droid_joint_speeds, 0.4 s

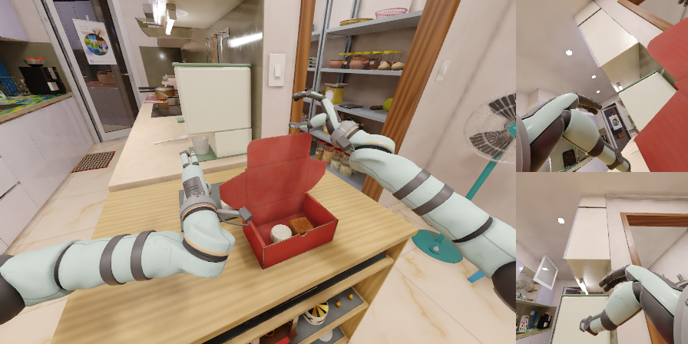R joints 79 55 -36 83 41 2 73, 718 -123 332, 48 87 -12, 55 -18 82, 59, tips 13 4 105, 18 75 106, 3 75 105. L joints 86 45 -65 114 25 -133 147, 634 113 204, 92 15 -37, -30 -36 -88, 81, tips 13 11 103, 18 -89 104, 3 -90 105. Torso joints 140. Base. Camera 235 -5 432, 87 -5 -49, -5 -100 1

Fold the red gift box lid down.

[-0.27, -0.05, 0.24, 0.21, -0.04, -0.11, -0.07, 0.27, 0.000, 0.000, 0.000, 0.000, 0.000, 0.000, 0.000, 0.000, 0.000, 0.00, 0.00, 0.00, 0.00, 0.00, 0.00, 0.00, 0.00, 0.000, 0.000, 0.000, 0.000, 0.000, 0.000, 0.000, 0.000, 0.000, 0.000, 0.000, 0.000, 0.000]
